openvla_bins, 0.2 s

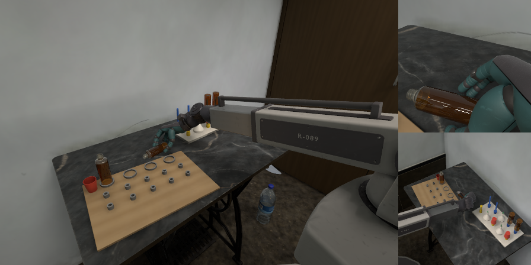R -168 64 868, -40 91 -4, -76 -32 56, 50, tips 15 15 122, 24 80 123, 7 80 123, -8 31 78, -18 32 70. Base. Camera 499, 1 -88 -48

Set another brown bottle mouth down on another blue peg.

128 128 129 115 122 139 138 128 128 128 128 128 128 128 128 128 128 128 128 128 128 128 128 128 128
